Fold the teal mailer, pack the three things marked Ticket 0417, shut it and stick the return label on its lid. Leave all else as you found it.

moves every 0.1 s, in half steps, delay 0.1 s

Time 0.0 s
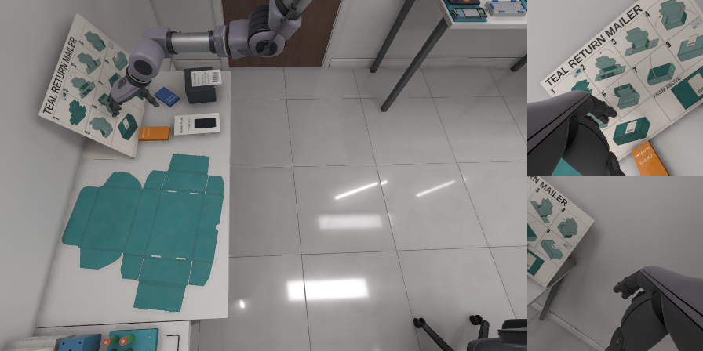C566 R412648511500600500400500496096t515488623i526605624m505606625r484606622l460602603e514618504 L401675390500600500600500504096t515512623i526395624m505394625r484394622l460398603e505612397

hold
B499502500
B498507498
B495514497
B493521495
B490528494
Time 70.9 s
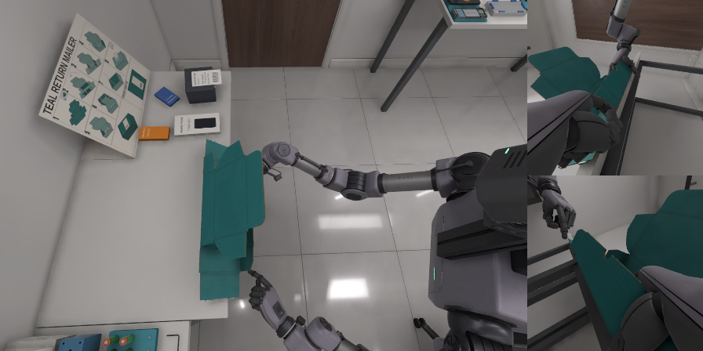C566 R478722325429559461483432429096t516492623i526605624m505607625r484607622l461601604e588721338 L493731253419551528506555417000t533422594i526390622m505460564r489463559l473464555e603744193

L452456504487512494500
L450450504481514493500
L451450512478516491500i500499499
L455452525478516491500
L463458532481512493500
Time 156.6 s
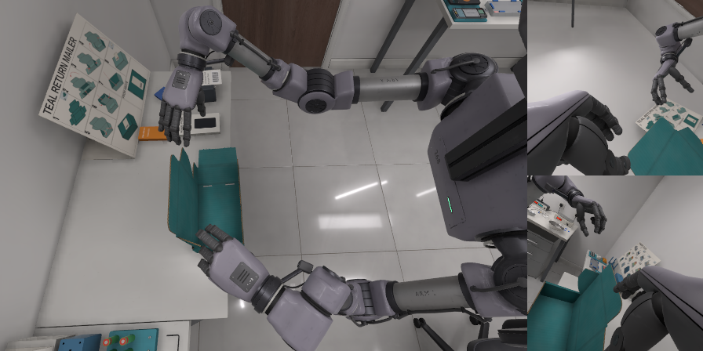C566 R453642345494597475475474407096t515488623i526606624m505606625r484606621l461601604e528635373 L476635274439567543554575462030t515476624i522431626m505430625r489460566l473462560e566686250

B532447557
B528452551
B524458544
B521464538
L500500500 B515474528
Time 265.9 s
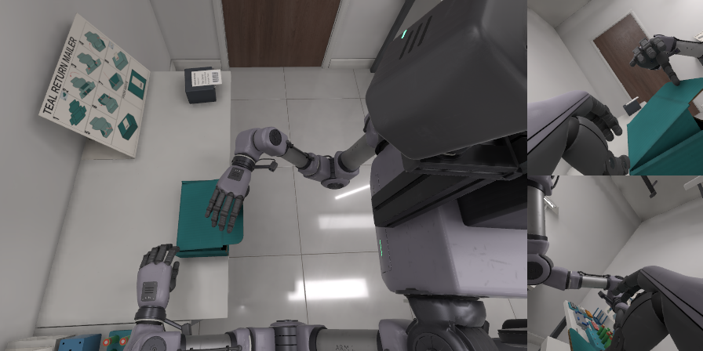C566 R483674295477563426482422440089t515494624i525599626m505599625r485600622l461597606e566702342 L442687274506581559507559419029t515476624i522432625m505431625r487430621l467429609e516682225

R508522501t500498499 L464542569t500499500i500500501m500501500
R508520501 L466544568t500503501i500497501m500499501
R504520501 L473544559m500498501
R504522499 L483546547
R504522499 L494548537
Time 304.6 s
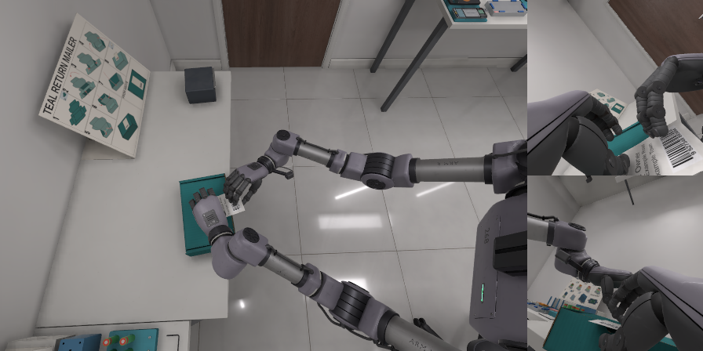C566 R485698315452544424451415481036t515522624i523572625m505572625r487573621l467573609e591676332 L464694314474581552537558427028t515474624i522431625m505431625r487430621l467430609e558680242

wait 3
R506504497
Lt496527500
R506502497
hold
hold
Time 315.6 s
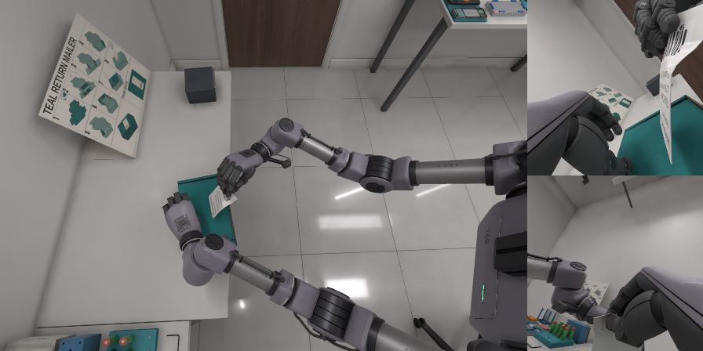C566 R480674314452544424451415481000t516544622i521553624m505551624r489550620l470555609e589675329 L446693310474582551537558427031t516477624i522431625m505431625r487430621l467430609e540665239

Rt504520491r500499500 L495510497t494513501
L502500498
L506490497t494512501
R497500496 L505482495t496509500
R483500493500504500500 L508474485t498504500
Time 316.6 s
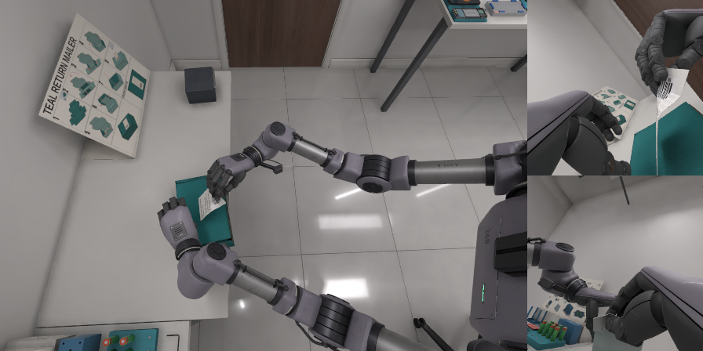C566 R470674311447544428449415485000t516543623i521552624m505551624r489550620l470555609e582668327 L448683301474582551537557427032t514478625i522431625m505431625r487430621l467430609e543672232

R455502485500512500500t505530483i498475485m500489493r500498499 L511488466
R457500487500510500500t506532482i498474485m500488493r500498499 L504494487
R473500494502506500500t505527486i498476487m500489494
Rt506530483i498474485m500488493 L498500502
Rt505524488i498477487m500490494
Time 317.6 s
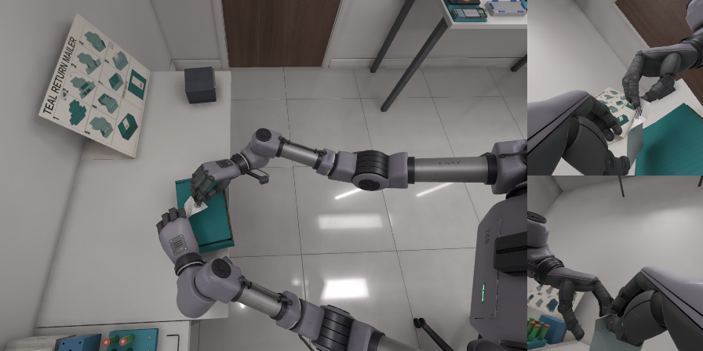C566 R460676308438545435448415491000t515544623i521552624m505551624r489549620l470555609e580667322 L449680295474582551537558427030t515476624i522431625m505431625r487430621l467430609e544674229

R514534496500510500500t505520491i498480489
R511530502t505519491m500492495r500499500
R511528504
R513530504
R515528504
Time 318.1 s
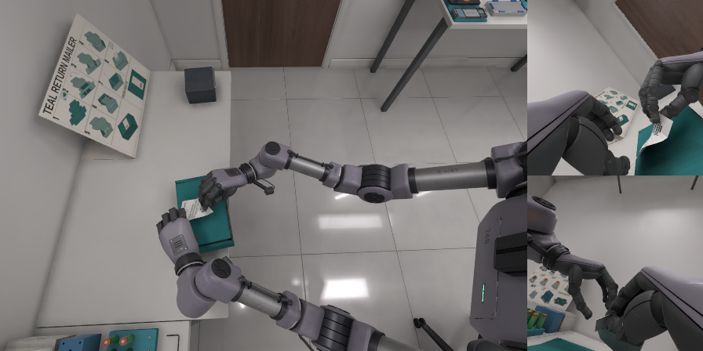C566 R464685307435545439447415494000t515544622i521552624m505551624r489548620l470555609e584673320 L449680295474582551537557427030t515476624i522431625m505431625r487430621l467430609e544674229

R515528504
R515526504 L500502502
R511522502 L498510512
R509522503 L496522523500498500500
R509522503t506520490i498479488m500491495r500499500 L492524528
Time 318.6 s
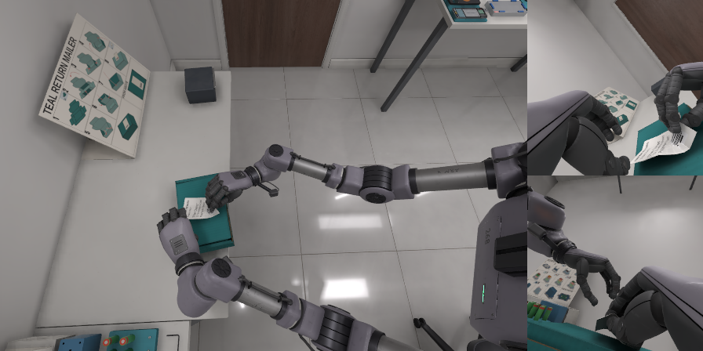C566 R467691308435544439448415494000t515544622i521552624m505551624r489548620l470555609e586675321 L449682296474582551537557427030t515476624i522431625m505431625r487430621l467430609e544673231

R511522502t506522489i498478487 L494524525500498500500
R506516499t507526486i498476486m500489494r500498499 L497514517
Rt507530483i498474484m500488493r500497499 L501506506
hold
hold
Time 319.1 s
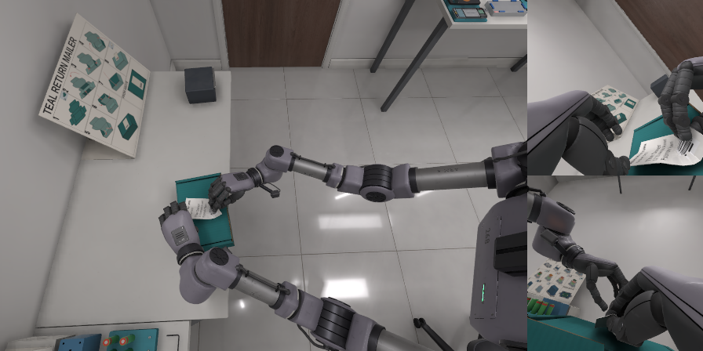C566 R468694309434544439448415495000t515545622i521552624m505552624r489546620l470555609e587675322 L448686301473582551538558427030t515476624i522431625m505431625r487430621l467430609e544672233

R500500500
R498496500500498498500
R496492499500496500500
R496490501500494500500
R494486503500494500500
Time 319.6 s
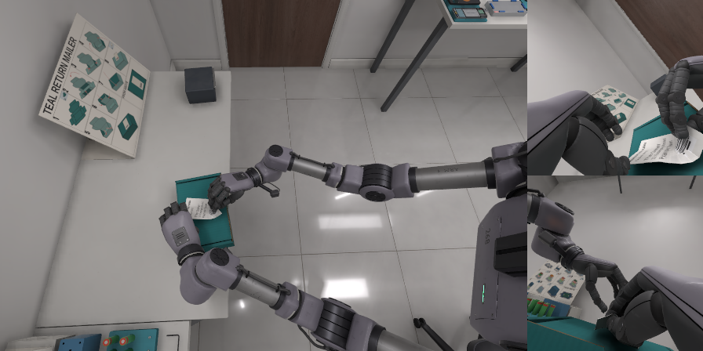C566 R468693308436544437448415494000t515545622i521551624m505551624r489545620l470555609e585673323 L448686300473582551538557427030t515476624i522431625m505431625r487430621l467430609e544672233

R494488501500496500500
R494488501500496500500
R496490501500496500500
R496488501500496500500t508530482i498474483r500498499
R496490501500496500500
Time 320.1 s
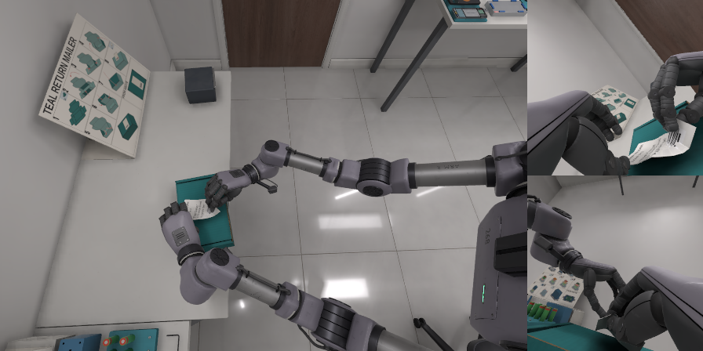C566 R467690309438544435448415492000t514545622i521551624m505551624r489545619l470555609e583670325 L448686300473582551538557427030t515476624i522431625m505431625r487430621l467430609e544672233

R498492500500496500500
hold
hold
hold
hold
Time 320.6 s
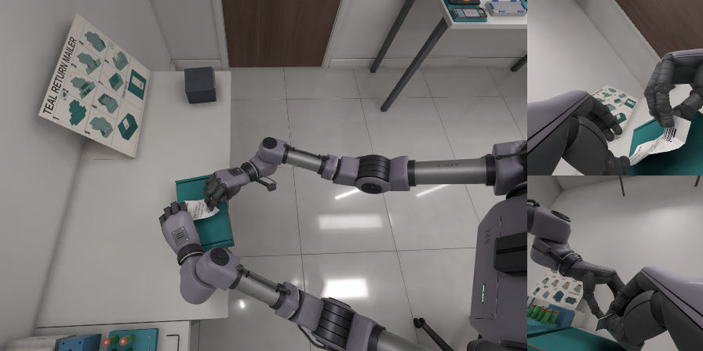C566 R466689309440544433448415491000t515545622i521551624m505551624r489544619l470555609e582668326 L448686300473582551538557427030t515476624i522431625m505431625r487430621l467430609e544672233

R498500500
hold
R498500500
hold
hold
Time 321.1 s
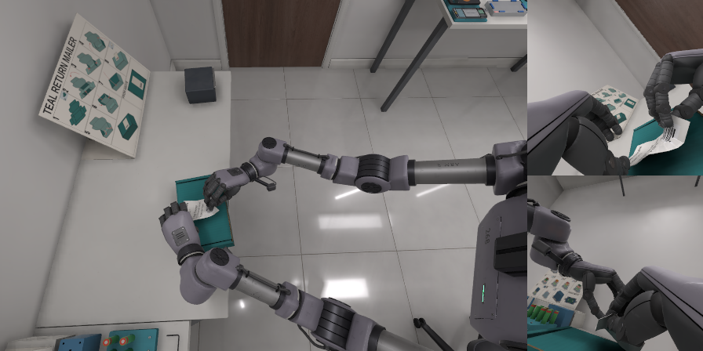C566 R466689309440544434448415490000t515545622i521551624m505551624r489544619l470555609e581667326 L448686300473582551538557427030t515476624i522431625m505431625r487430621l467430609e544672233

R500500500
L498500502
L496496513
L494494525
L495498529
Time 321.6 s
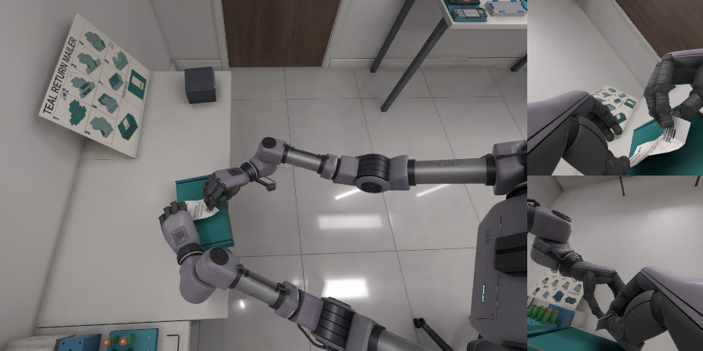C566 R466689309440544434448415491000t515545622i521551624m505551624r489544619l470555609e581667326 L447686302474582551538557427030t515476624i522431625m505431625r487430621l467430609e543670235

L494506527
L497518519
L498522512
L499524506
L499522504
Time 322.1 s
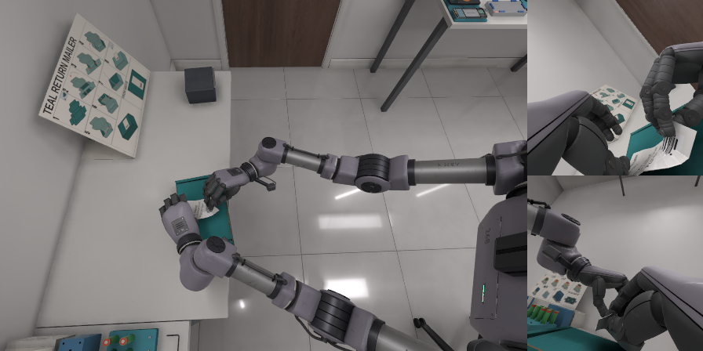C566 R466689309440544434448415491000t515545622i521551624m505551624r489544619l470555609e581667326 L446689308474582551538557427030t515476624i522431625m505431625r487430621l467430609e542667238

L498520502
L498518500
Rt509530483i498473483r500498499 L500518500
L502522500
L502524500t499506502
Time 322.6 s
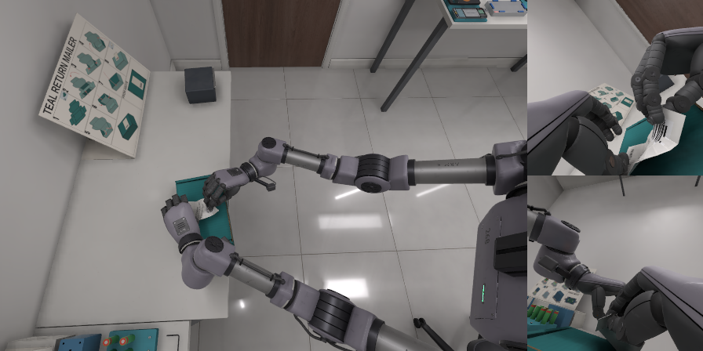C566 R466689309440544433448415490000t515545622i521551624m505551624r489544619l470555609e581667326 L446693308473582551537558427024t516470623i522431625m505431625r487430621l467430609e542667238

L502526498t499509502
L504524497t499513503
L504520497t498516503
Lt497519503
Rt509530482m500489494r500497498 Lt497522503
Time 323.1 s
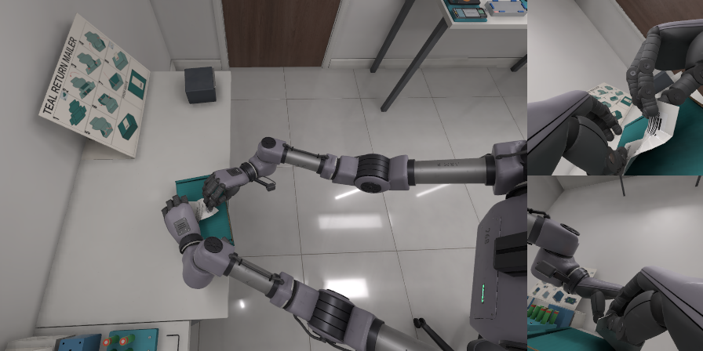C566 R466689309440544434448415490000t515545622i521551624m505551624r489545619l470555609e581667326 L445694309473582551537558428019t517465622i522431625m505431625r487430621l467430609e541667238

Rt507524488i498479488m500492496 Lt497524503
Rt502508497i499492497m500497499r500499499 Lt497525503
Rt500499500i500501500m500500499r500500501 Lt496526503
Rm500501500r500501500l500501500 Lt496527503
Rl500502500 Lt496528502
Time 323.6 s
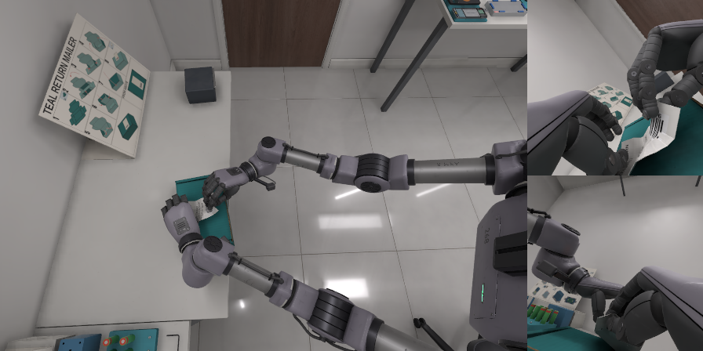C566 R466689309440544434448415490000t515543623i521553625m505552624r489546620l470555609e581667326 L445694309473581551537558428023t517469623i522431625m505431625r487430621l467430609e541667238

Rt500500499i500500499m500501500r500501499 Lt495528502
Rt499498500i500502500m500503500r500502500l499503500 Lt495529501
Rt499492500i501507500m500508500r499509500l499507500 Lt495530501
Rt499485501i501513500m500511501r499514501l498510501 Lt495531501
Rt499480501i501514501m500513501r499515501l498512501 Lt495531501
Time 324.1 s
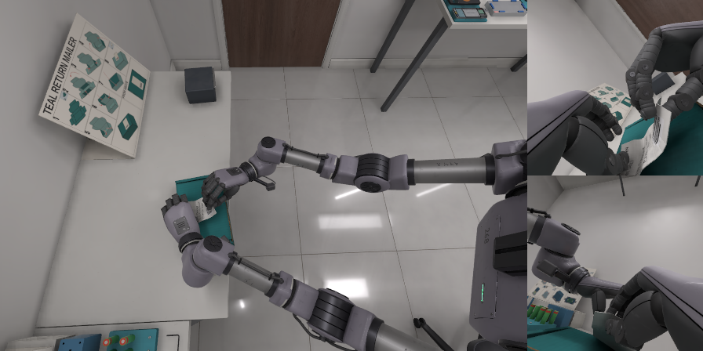C566 R466689309440544434448415490005t516538623i521558624m505558624r489553620l469561609e581667326 L445694309473581552537558428025t516471623i522431625m505431625r487430621l467430609e541666238

Rt499481501m500510501r499512501 Lt494532501
Rt499485501r499510501 Lt494532500
Rt499491500i500501500 Lt494532500
Rt499497500m500501500 Lt494531499
Rt499501500 Lt494531499
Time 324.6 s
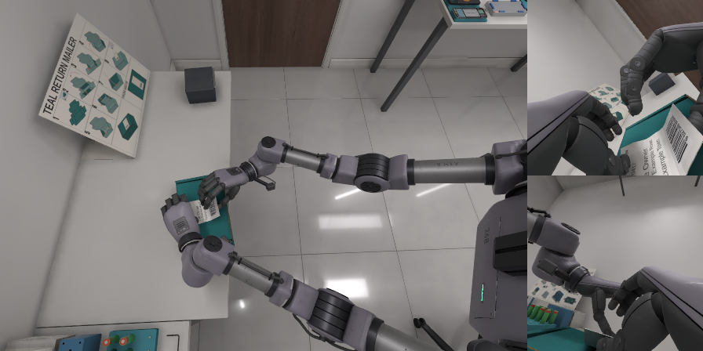C566 R466689309440544434448415490041t515514624i523570625m505570625r487570621l467571610e581667326 L445693309473581552538558428028t516474624i522431625m505431625r487430621l467430609e541666238

Rt499503500
Rt499505500
Rt499506500
Rt499506500 Lt494530499
Rt499505500 Lt494529499
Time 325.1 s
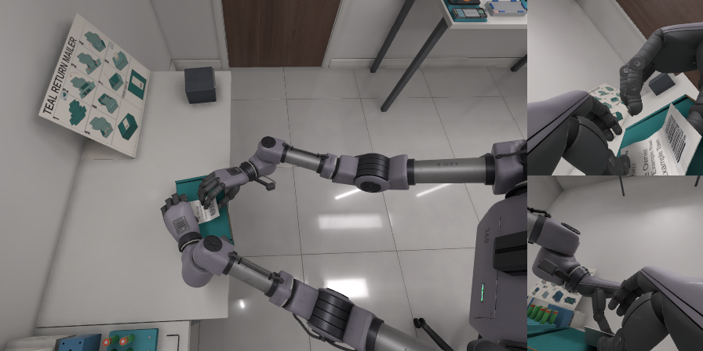C566 R466689309440544434448415490036t515519624i523570625m505570625r487571621l467571610e581667326 L445693309473581552538558428029t515475624i522431625m505431625r487430621l467430609e541666238

Rt499504500
Lt495528500
hold
Lt495527500
Rt499501500 Lt495526501
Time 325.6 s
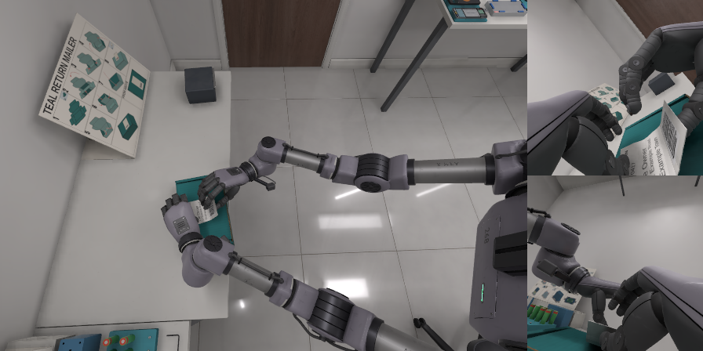C566 R466689309440544434448415490031t515524624i523570625m505570625r487571621l467571610e581667326 L445694309473581552538558428029t515475623i522431625m505431625r487430621l467430609e541666238

Rt499500500 Lt496525501
Lt496524501
hold
hold
R506502497t500499500
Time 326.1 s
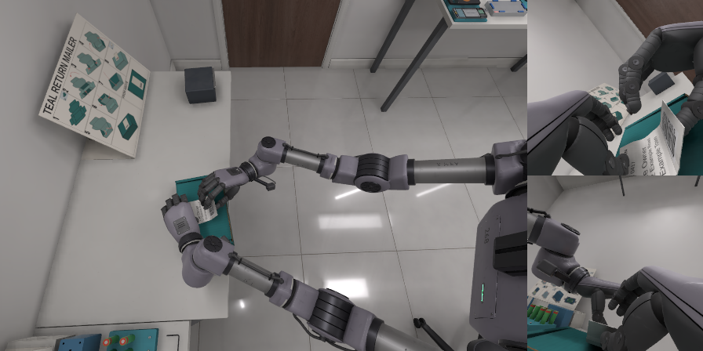C566 R466689309440544434448415490031t514524624i523570625m505570625r487571621l467571610e581667326 L445694309473581552538558428027t515473623i522431625m505431625r487430621l467430609e541667238

R508504497
hold
hold
Rt501499500 Lt496524501
hold
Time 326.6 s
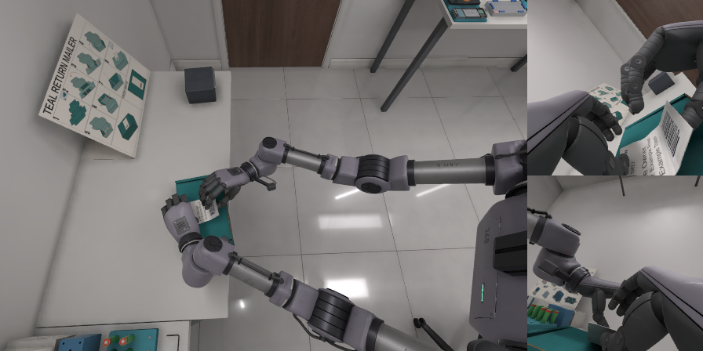C566 R466689309440544434448415490032t514524624i523570625m505570625r487571621l467571610e582668326 L445694309473581552538558428028t515474623i522431625m505431625r487430621l467430609e541667238

hold
hold
Rt501500500 Lt496524502
R508502497
R516502499
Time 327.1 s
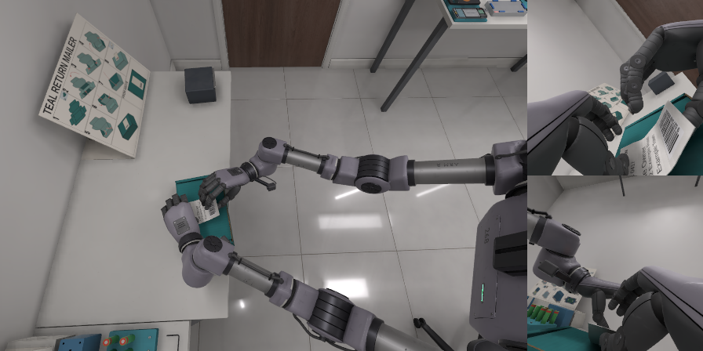C566 R466689309440544434448415490033t515523624i523570625m505570625r487571621l467571610e582669325 L445694309473581552538558428028t515473623i522431625m505431625r487430621l467430609e541666238

R524504500 Lt496523502
R527504502
R527502502
R525502502
R527502502
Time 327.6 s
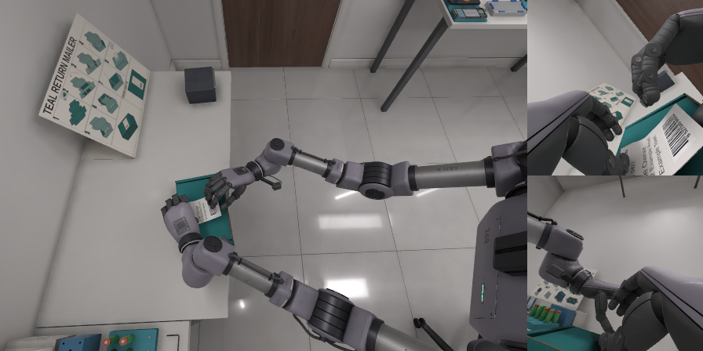C566 R472689310440544434448415490032t515523624i523570625m505570625r487571621l467571610e589677323 L445694309473581552538558428027t516473623i522431625m505431625r487430621l467430609e541666238

R527502502 Lt495525501
R529502503
R529502505
R529498518 Lt495526501
R525488541
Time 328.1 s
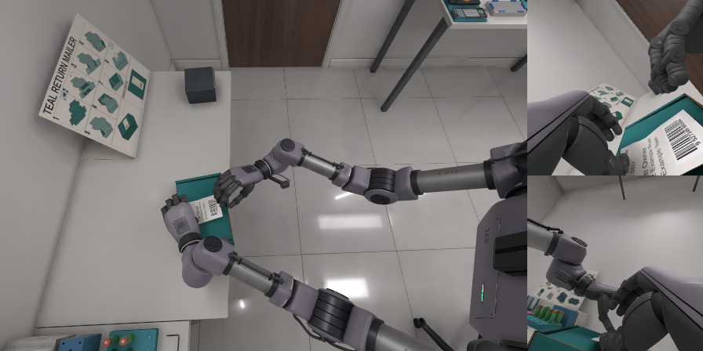C566 R478689311440544434448415490032t515523624i523570625m505570625r487571621l467571610e595683322 L445694309473581552538558428027t515473623i522431625m505431625r487430621l467430609e541666238

R520480564
R518476572 Lt495527501
R516476572
R514476573
R511480559
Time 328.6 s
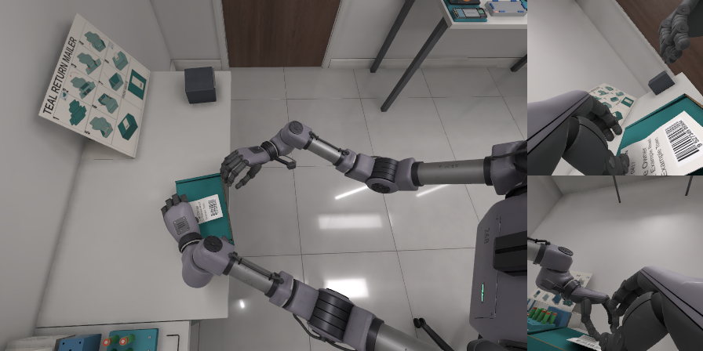C566 R482683329440544434448415490032t515523624i523570625m505570625r487571621l467571610e597680335 L445694309473581552538558428027t515473623i522431625m505431625r487430621l467430609e541667238

R508490527 Lt495527501
hold
R503504495 Lt495527501
hold
L507518493
